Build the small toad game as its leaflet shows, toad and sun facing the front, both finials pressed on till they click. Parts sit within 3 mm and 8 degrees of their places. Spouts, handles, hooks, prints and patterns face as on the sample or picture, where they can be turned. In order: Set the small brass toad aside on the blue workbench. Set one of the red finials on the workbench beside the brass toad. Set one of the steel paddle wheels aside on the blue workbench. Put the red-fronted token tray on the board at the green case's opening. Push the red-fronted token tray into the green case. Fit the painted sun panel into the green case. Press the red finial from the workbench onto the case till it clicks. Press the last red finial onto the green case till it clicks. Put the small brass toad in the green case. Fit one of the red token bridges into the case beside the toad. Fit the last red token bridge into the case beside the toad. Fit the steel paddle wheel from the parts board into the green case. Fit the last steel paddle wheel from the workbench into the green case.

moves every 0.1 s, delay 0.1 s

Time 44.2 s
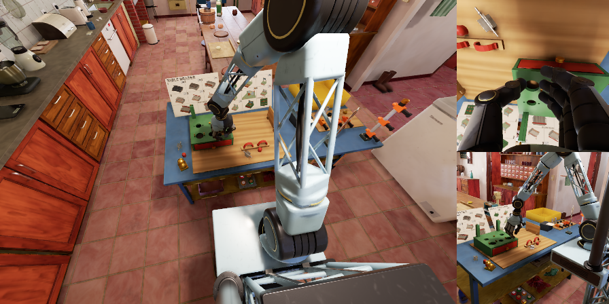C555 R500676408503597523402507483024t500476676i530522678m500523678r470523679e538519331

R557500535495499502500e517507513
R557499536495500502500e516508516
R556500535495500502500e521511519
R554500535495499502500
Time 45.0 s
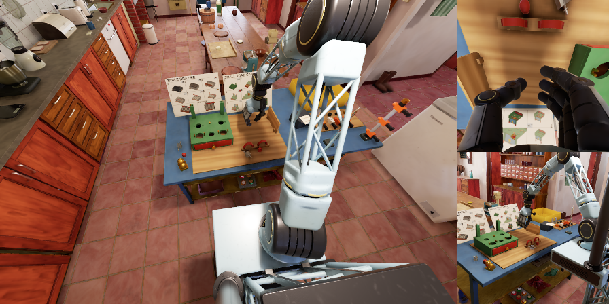C555 R546676437497600508402499481024t500476676i530522678m500523678r470522679e558528345

R557500536496500502500
R558500535496500502500
R555501535497500501500
R553502534497500501500
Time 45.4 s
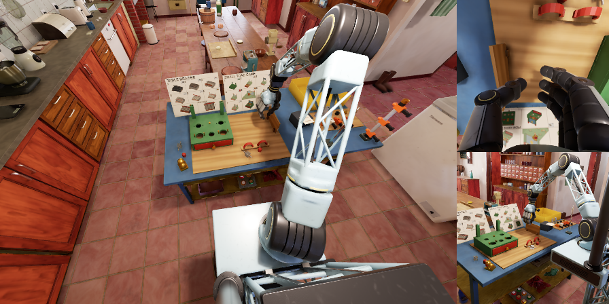C555 R570676452494600502402494481024t500476676i530522678m500523678r470522679e573539355

R543503527
R532504520499500500500
R519505512
R510506507
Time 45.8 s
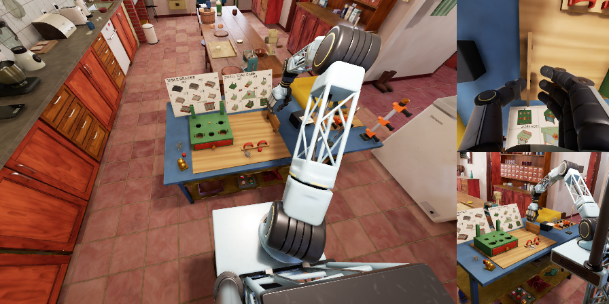C555 R586677462493600498402493481024t500475676i530522678m500523678r470522679e582550362

R504507503
R501505501
R500502500500500500500
hold
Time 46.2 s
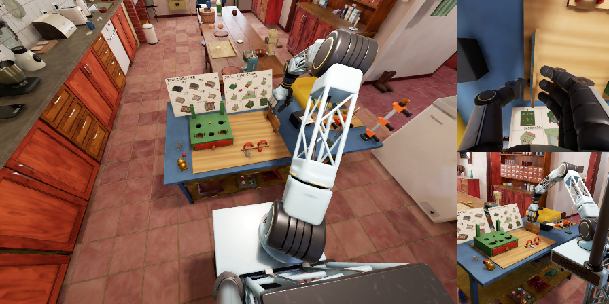C555 R588680463493600499402493481024t500475676i530522678m500523678r470522679e583553364

hold
R498507498
R496514497500499500500
R497520497
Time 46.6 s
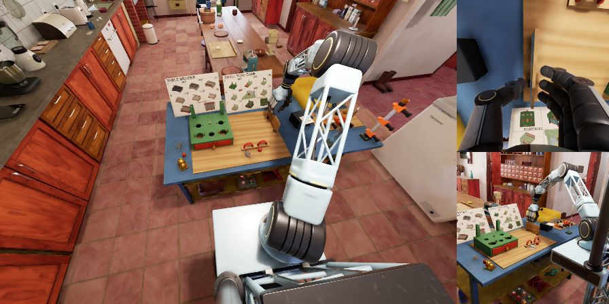C555 R587681463493600499402493481024t500475676i530522678m500523678r470522679e583553364

R498521498
R500520499
R500517500
R500511500
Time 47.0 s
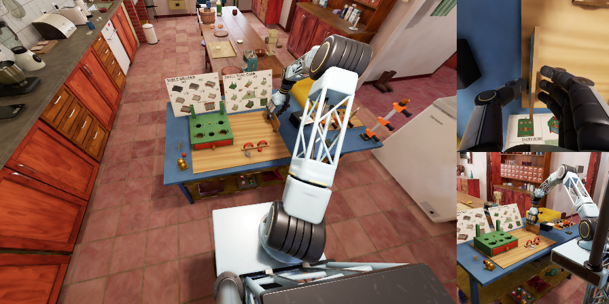C555 R587690462493600498402493480024t500475676i530522678m500523678r470522679e584557366

hold
hold
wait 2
Rt500503500i500498500m500497500r500497500
Rt500506500i500495500m500494500r500494500
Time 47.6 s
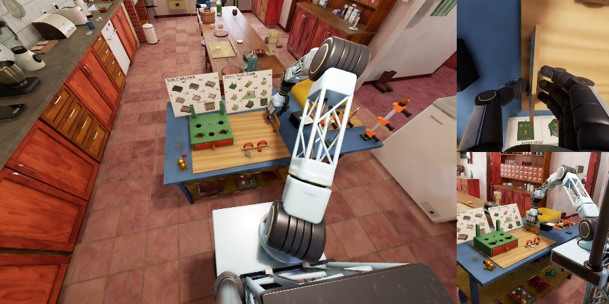C555 R587692462493600498402493480024t500476676i530522678m500523678r470522679e584558367

hold
Rt500506500i500495500m500494500r500494500
Rt500506500i500495500m500494500r500494500
Rt500506500i500495500m500494500r500494500
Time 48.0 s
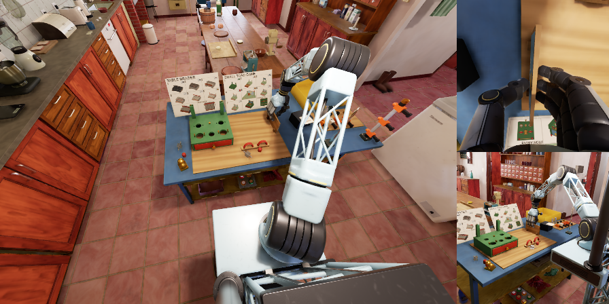C555 R587692462493600498402493480011t500482676i530517678m500516679r470516679e584558367

Rt500506499i500495500m500494499r500494499
Rt500501499i500495500m500494499r500493499
Ri500498500m500499499r500499499
Rt500509496i500497498m500496498r500496498
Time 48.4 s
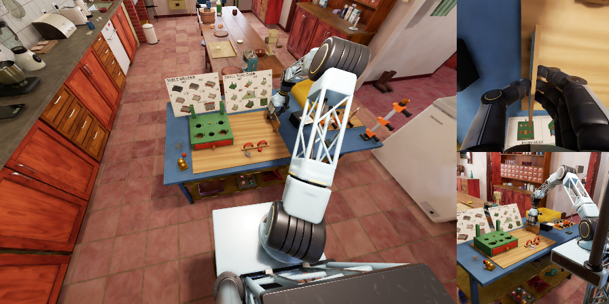C555 R587692462493600498402493480004t500484677i530512678m500511679r470511679e584558367

Rt500518492i500494497m500493497r500493497
Rt500524489i500491496m500489496r500489496
R500498500t500522490
R500493500i500490496m500488495r500488495
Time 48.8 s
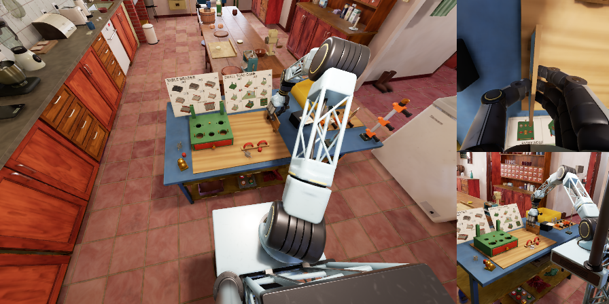C555 R587692462493600498402493480002t500487676i530512678m500512678r470511678e584558367

R500487500
R500482500
R499479499500501500500
R493470500500504500500
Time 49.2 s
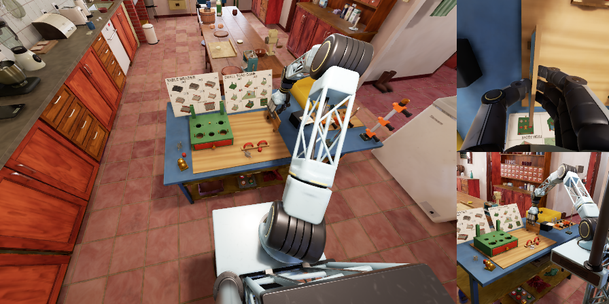C555 R587686462493600499402493480001t500487676i530512678m500511678r470511678e584556366

R485460500500507500500
R471458500500511500500
R460462500500514500500
R451470501500517500500e465481492
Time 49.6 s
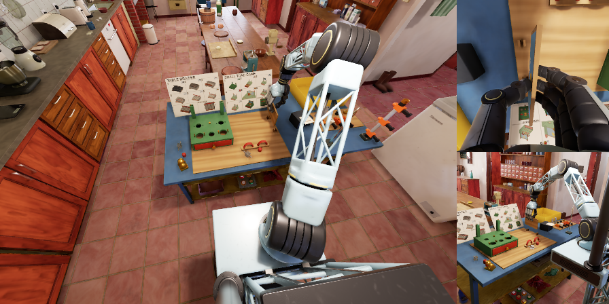C555 R579671462493600500401493492001t500487676i530512678m500511678r470511678e579548362

R447476501500519500500
R444480501500520500500
R445480502499521500500
R445481501499523500500
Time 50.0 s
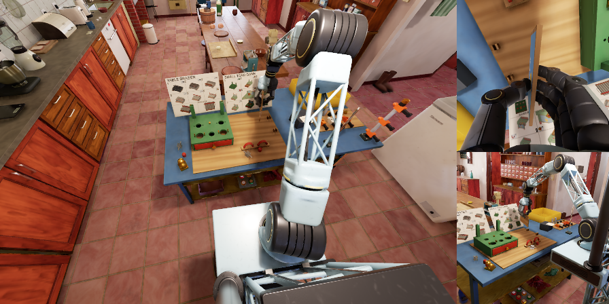C555 R557661463493600502402493519001t500487676i530512678m500511678r470511678e565541358

R444481502500524500500
R444481501500524500500
R444481501500524500500
R445481501500524500500
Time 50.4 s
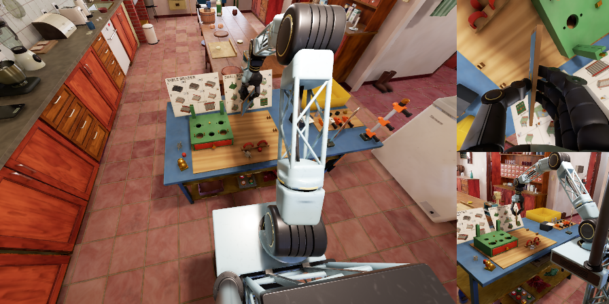C555 R534653463494600503414493551001t500487676i530512678m500511678r470511678e551538356

R444481501500524500500
R444481501500524500500
R444481502500524500500
R444481501500523500500
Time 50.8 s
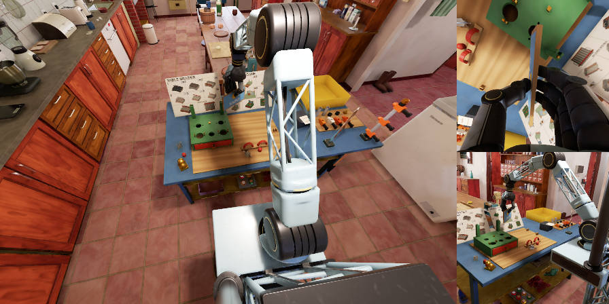C555 R511646464495600505436493577001t500487676i530512678m500511678r470511678e537537354

R445481501501521500500
R445481501500520500500
R445482502500518500500
R444487502500516500500
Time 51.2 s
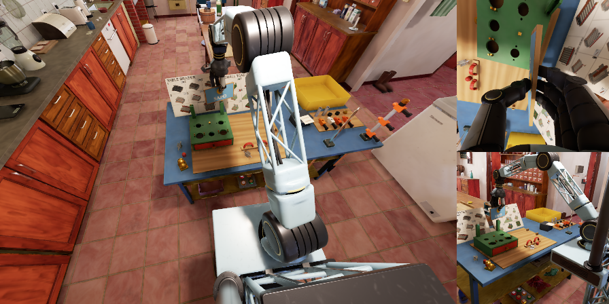C555 R489638465497600506462493592001t500487676i530512678m500511678r470511678e523539352

R446493501501514500500
R459504501500510500500
R475514501500506500500
R491517501
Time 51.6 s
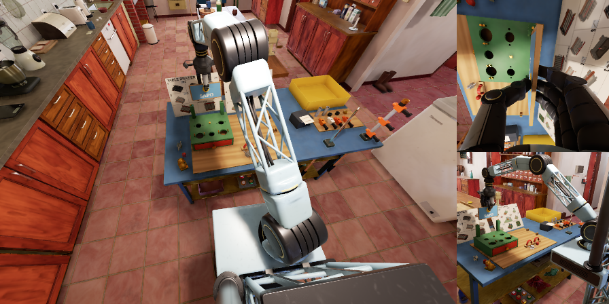C555 R470637465499600507478493597001t500487676i530512678m500511678r470511678e512545354

R498513500
R501508499
R501505500
hold
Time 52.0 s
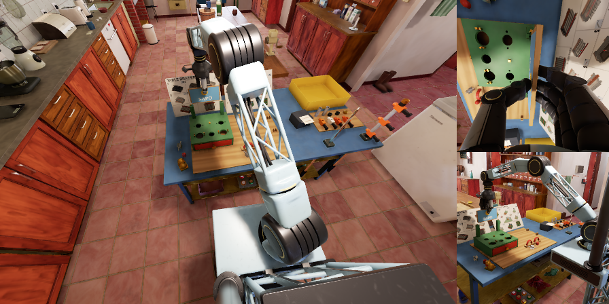C555 R468642465499600507480493598001t500487676i530512678m500511678r470511678e509547355

hold
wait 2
R501500500
R503500499
R504500498
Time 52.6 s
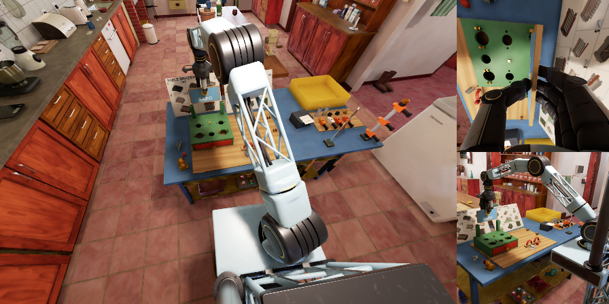C555 R468642465498600507479493598001t500487676i530512678m500511678r470511678e510547355

R503502498
R502504499
R500506500t500520491
R500506500
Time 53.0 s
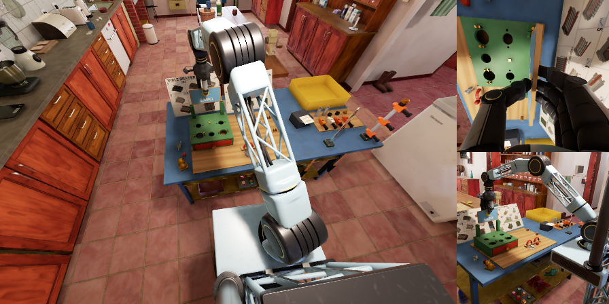C555 R469644465499600507479493598001t500487676i530512678m500511678r470511678e510546355

R500505500
R500505500
R500506500
R500506499
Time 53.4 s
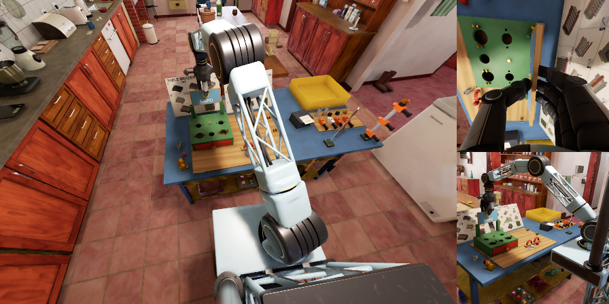C555 R469646465498600507479493598001t500487676i530512678m500511678r470511678e510547355

R500506499
R501505500
R501506500
R501504500
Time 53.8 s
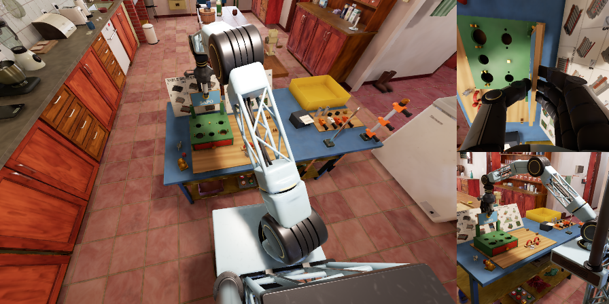C555 R469649465498600507479493598001t500487676i530512678m500511678r470511678e510548356

hold
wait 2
R500501500
R500507500
R500514500
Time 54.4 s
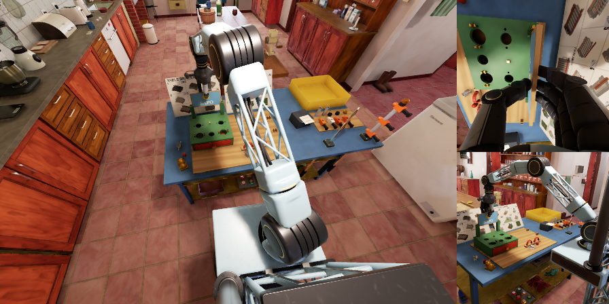C555 R469650465498600507479493598001t500487676i530512678m500511678r470511678e510548356

R500520500
R500522500
R500524500
R501526500
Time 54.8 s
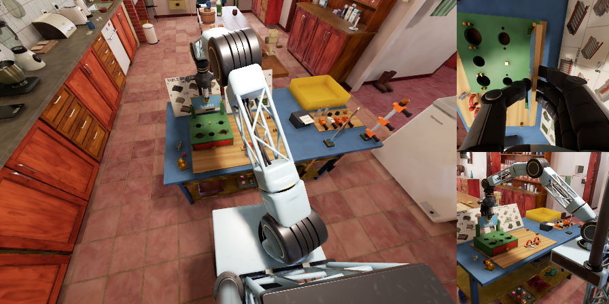C555 R469657465498600507479493598001t500487676i530512678m500511678r470511678e509550357

R501526500
R500524500
R500521500e495507504
R500518501e495507503
